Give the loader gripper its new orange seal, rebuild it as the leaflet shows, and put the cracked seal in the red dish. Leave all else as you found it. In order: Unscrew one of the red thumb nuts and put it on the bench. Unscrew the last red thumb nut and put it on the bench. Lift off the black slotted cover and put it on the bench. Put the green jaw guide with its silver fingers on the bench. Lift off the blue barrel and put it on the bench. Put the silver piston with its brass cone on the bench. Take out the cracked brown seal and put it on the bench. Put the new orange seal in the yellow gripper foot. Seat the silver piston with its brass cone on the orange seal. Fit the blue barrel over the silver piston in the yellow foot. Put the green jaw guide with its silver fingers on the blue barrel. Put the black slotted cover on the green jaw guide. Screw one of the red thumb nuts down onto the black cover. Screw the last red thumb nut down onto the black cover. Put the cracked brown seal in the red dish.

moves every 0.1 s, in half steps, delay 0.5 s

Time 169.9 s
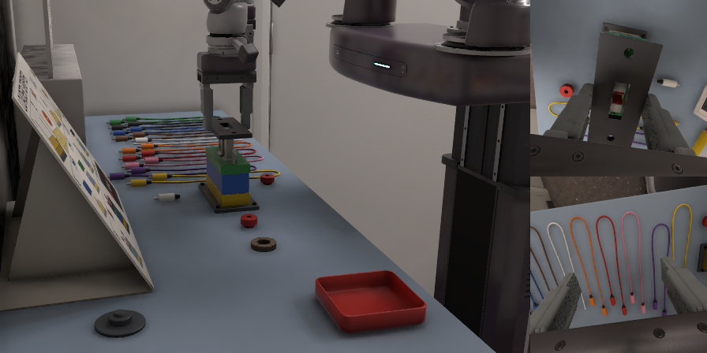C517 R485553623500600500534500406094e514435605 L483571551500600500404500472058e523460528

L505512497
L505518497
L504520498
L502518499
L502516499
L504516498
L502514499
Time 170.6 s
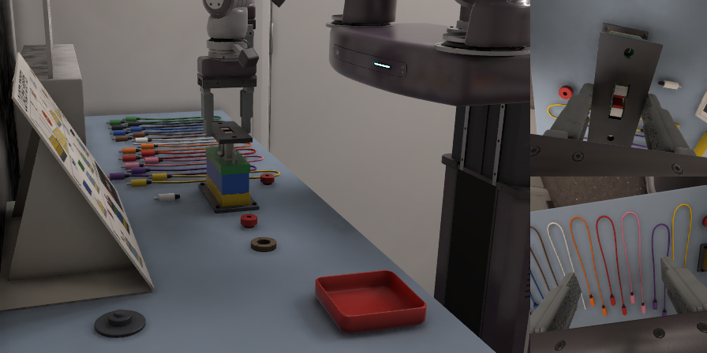C517 R485553623500600500534500406094e514435605 L483573551500600500404500472058e522462528

L502512499
L502508499
hold
L504500498
L504498498
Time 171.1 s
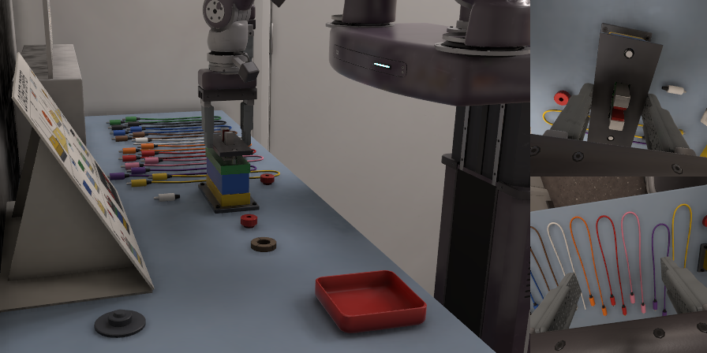C517 R485553623500600500534500406094e514435605 L483578551500600500404500472058e520465529

hold
hold
L502504499
L502510499
hold
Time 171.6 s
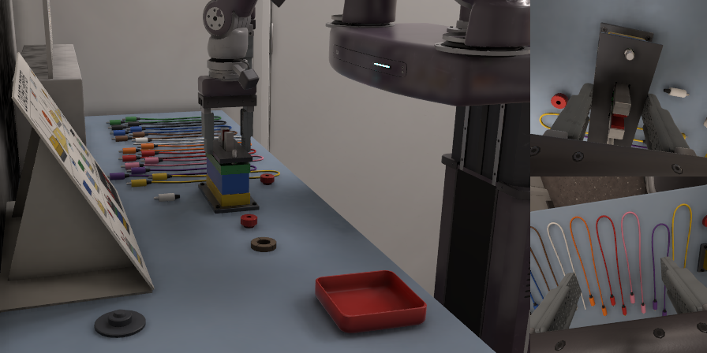C517 R485553623500600500534500406094e514435605 L483581551500600500404500472058e520467529

hold
L502498499
hold
hold
hold
L502498499500500500514
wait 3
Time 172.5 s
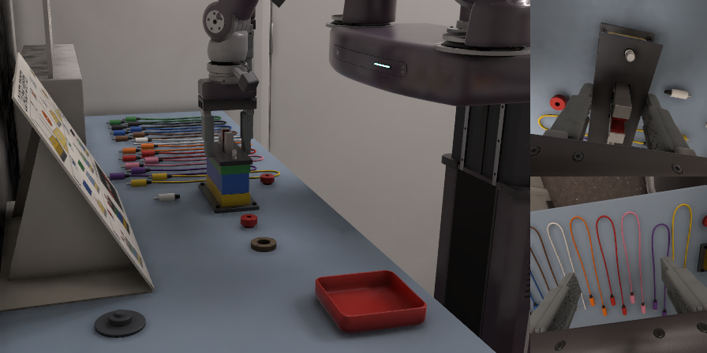C517 R485553623500600500534500406094e514435605 L483582551500600500404500472058e519468530

L504498498
L504486498
L504468498
L504448500
L507434505500500500492
L524446524500490500500
L540470547500478500491
